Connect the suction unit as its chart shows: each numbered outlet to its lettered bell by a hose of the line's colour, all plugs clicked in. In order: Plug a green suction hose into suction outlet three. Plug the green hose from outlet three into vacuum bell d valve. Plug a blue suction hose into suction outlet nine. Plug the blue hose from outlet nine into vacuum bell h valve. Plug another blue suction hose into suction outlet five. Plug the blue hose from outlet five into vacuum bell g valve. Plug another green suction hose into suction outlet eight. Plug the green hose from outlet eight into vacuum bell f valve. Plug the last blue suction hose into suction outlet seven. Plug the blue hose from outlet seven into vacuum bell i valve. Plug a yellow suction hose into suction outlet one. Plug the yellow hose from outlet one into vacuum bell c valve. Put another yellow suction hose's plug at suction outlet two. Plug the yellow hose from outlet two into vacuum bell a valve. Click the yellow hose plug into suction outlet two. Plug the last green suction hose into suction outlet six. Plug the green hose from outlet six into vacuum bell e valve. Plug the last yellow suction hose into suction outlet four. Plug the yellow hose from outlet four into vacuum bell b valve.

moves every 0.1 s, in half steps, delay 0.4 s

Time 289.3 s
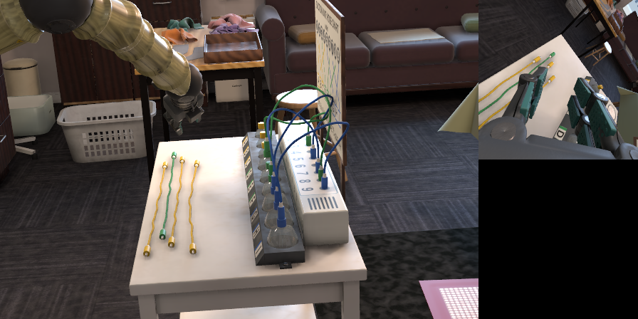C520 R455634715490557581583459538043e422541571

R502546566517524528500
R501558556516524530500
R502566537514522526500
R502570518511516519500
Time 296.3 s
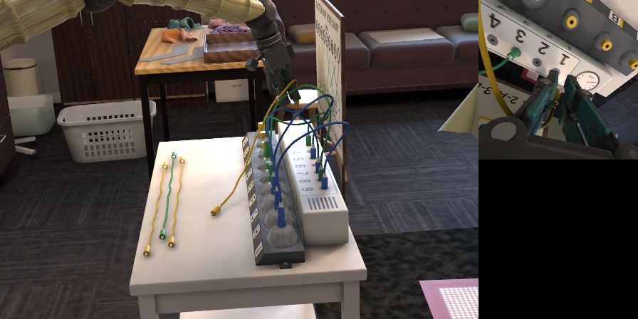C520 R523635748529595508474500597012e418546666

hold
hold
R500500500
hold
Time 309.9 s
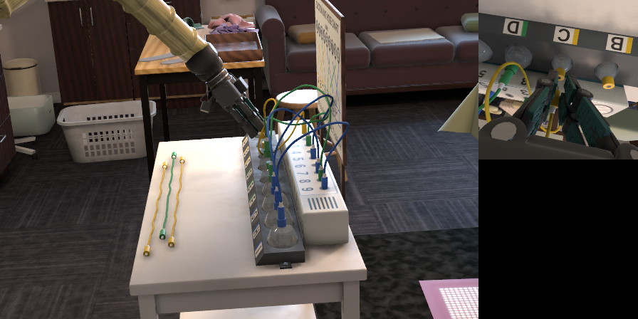C520 R499654743557582492514500599012e401529681

R497522501e503514507
R498528499500500500500e506518506
R500532500
R500532500
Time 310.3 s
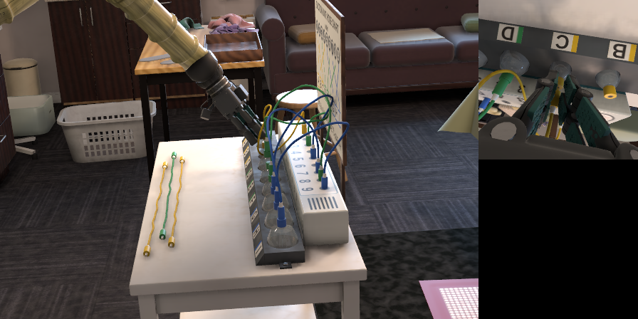C520 R499658743557581492514500599012e403532681

R498526499
R498524499
R498516499
R500508500
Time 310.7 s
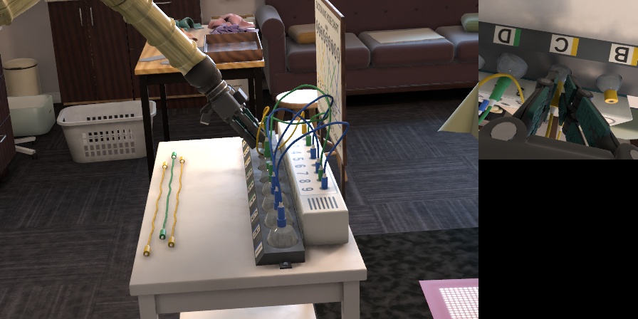C520 R499660743560580492514500599012e403534683

R500506500
hold
R498506499
hold
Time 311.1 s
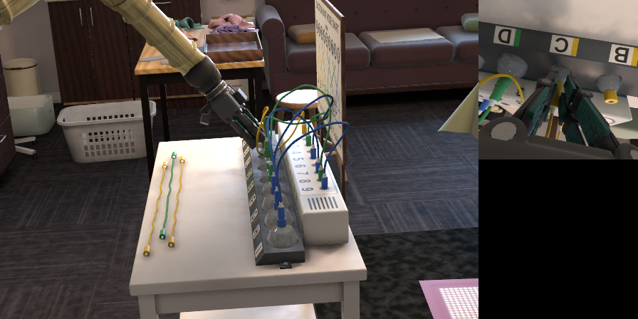C520 R499660743560580492514500599012e402534684

R498506499501500503512
hold
hold
hold
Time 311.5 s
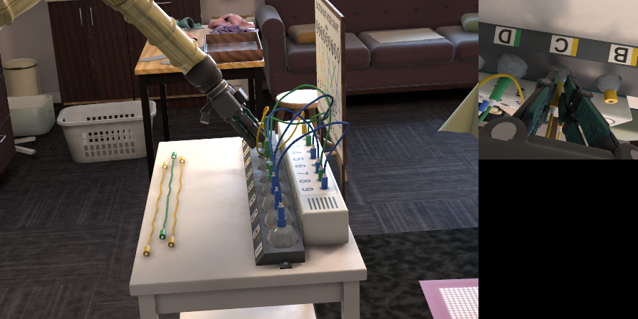C520 R499660743558581492514500599012e403534683

hold
hold
R497496501
R479470503
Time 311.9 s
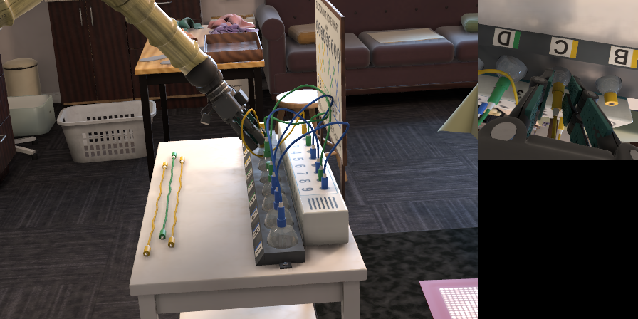C520 R499660743558581492514500599024e403534682

R457444507e483448482
R441430509503502502500e489438462
R440436508509506508500e490440457
R450450507516510516500e503454449
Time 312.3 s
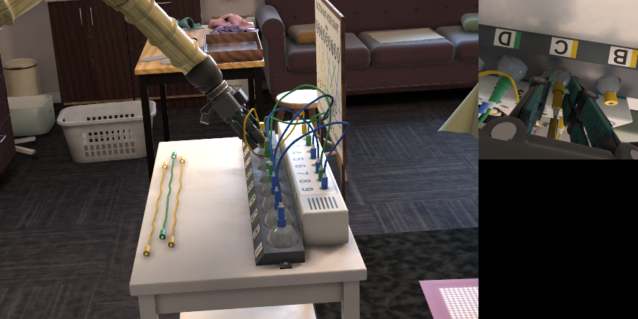C520 R498660743557582492514500599024e403534682

R458462508522514522500
R462468506526516527500
R463470504526518527500e521478437
R463472504527518525500
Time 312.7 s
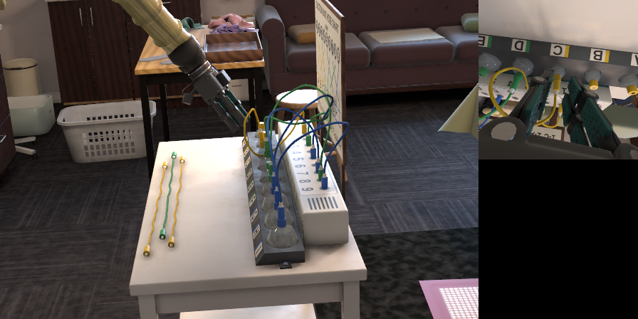C520 R488647744556583493516497599024e400521676

R460474507527516525500
R461478505528516526500
R462480503528518526500
R460482502527518525500
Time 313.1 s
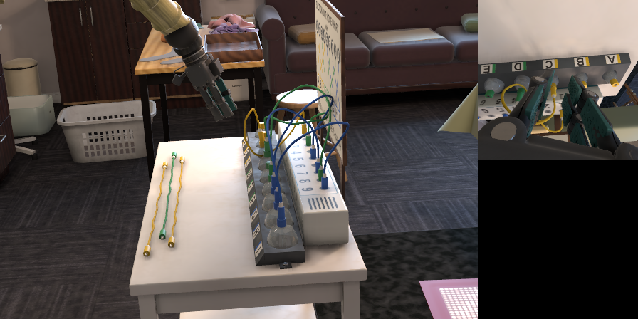C520 R478639746539592505531482593024e403515663

R459482504527516525500e530508426
R459484504527516525500e531514425
R461488501527516525500
R460488502528518526500
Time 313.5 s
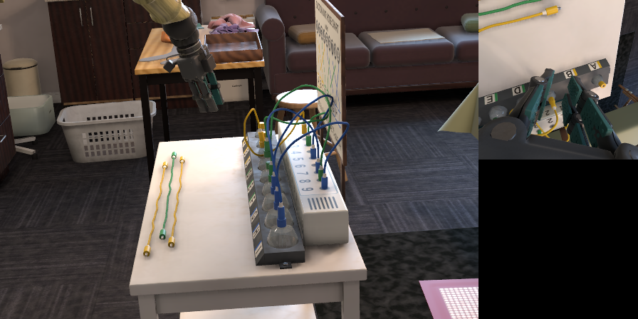C520 R469634747524595520546471584024e407513650

R458488506528518526519
R458492506527516525500
R461494505527516525500
R461498505528516526500
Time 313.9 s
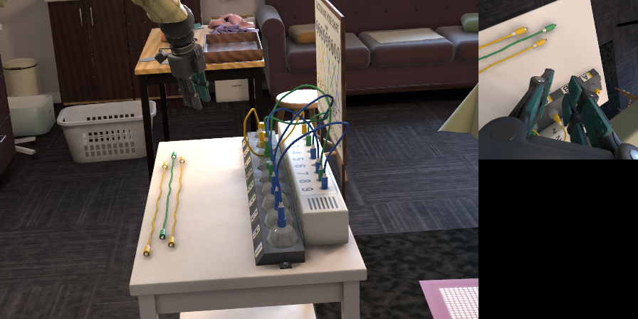C520 R461631748512593534559466573024e412514635

R461504508528516526500
R469514511527516525500e537560445
R477524516527518525500e542576448
R487536516527518525500e545594451
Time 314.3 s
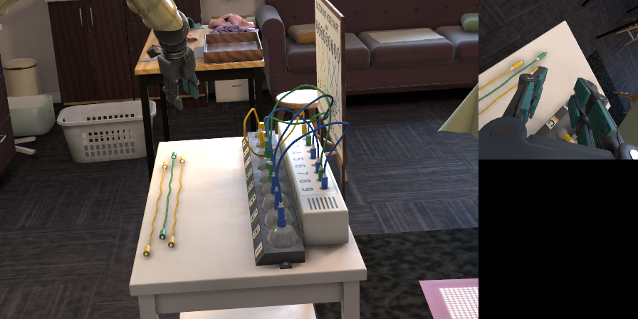C520 R451629749501585553576465555043e417517622

R499544512527516525500e545608451
R504548508527516525500
R506550506529518524500
R503550502528518523500
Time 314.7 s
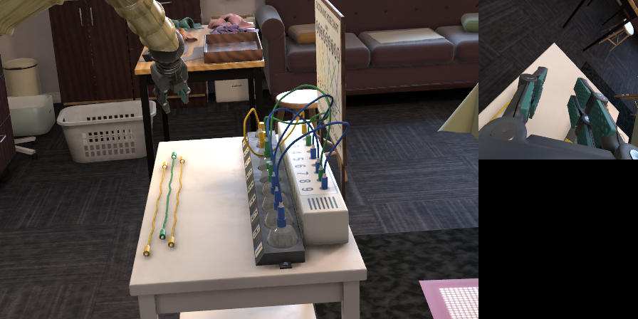C520 R445632752494572569588471538043e424529611

R504552498528516523500
R504550498528516523500
R503550495526516522500
R503550495521514519500e496644456
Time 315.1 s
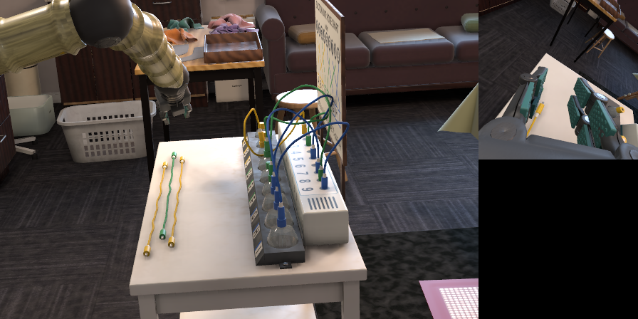C520 R445642754492556582596482522043e432553601

R501552496519512515500e489630466
R502536497513508509500e489590476
R501516498e493544488
R500502500e498514496
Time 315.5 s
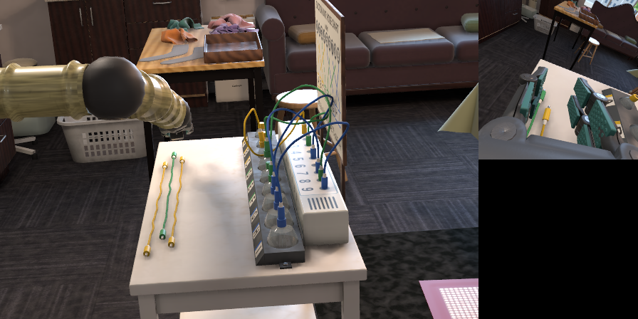C520 R446652754494539592600495509043e436584590

R497500501500500500500e499502497
Re500502500
hold
hold
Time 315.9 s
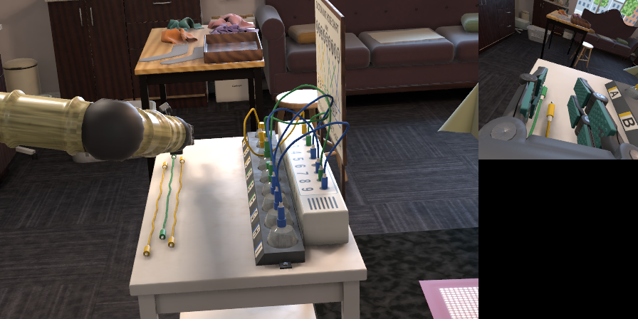C520 R447658753496532595600500504043e434601585

hold
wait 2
R499498502
hold
hold
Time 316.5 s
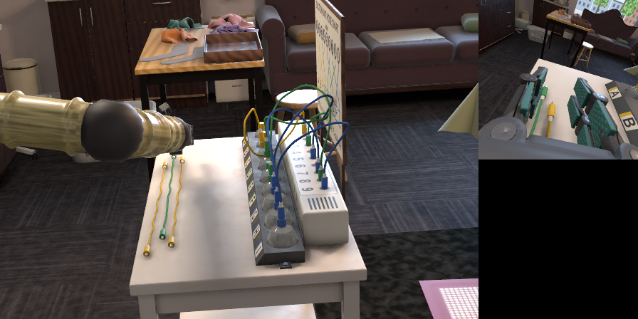C520 R446658753496532595600500504043e434602585

hold
R504526508500498500477
R508552513500496500500
R508558510500496500500
R504544505
R500528500
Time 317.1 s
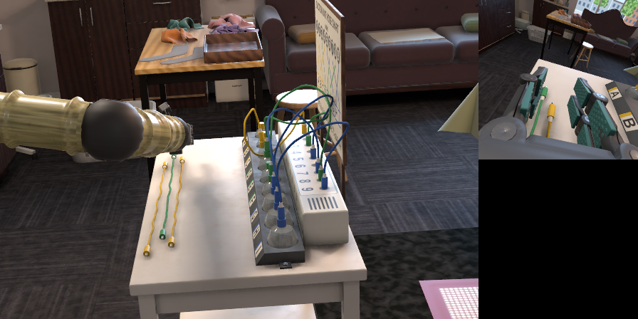C520 R446658753496532595600500504043e434602585

R498522499
R500516500
R499510502
R499508502
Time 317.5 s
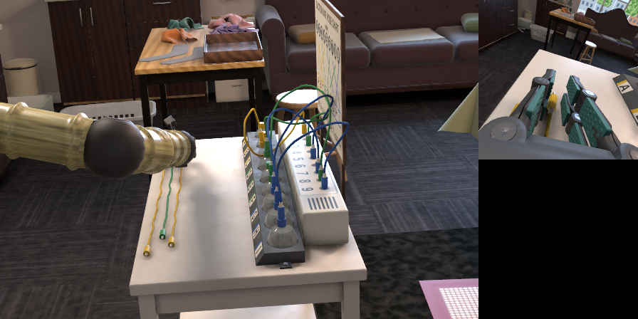C520 R448668755494532595600500506020e433612588

hold
R499508502499500502490
R499508502497500501490
R497508501498500499491
